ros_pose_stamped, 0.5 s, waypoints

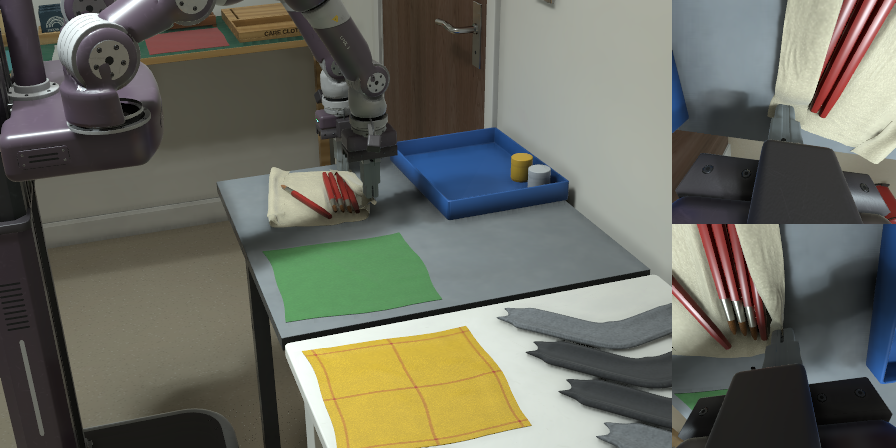R 521 -63 44, 1 3 -100, 100 0 1, 2. L 520 140 15, 0 -2 -100, -100 0 0, 0. Base. Camera 70 -1647 766, 21 88 -43, 97 -25 -5
right_pose: {position: {x: 0.5209, y: -0.0633, z: 0.0437}, orientation: {x: -0.706, y: -0.708, z: -0.014, w: 0.010}}
right_gripper: {position: 0.0018}
left_pose: {position: {x: 0.5195, y: 0.1395, z: 0.0145}, orientation: {x: 0.708, y: -0.706, z: 0.006, w: 0.005}}
left_gripper: {position: 0.0000}
base: {forward: 0.0000, left: 0.0000, turn_left: 0.000}

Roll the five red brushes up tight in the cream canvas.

right_pose: {position: {x: 0.5211, y: -0.0632, z: 0.0436}, orientation: {x: -0.706, y: -0.708, z: -0.014, w: 0.010}}
right_gripper: {position: 0.0007}
left_pose: {position: {x: 0.5246, y: 0.1391, z: 0.0145}, orientation: {x: 0.708, y: -0.706, z: 0.007, w: 0.004}}
base: {forward: -0.0001, left: 0.0000, turn_left: 0.000}
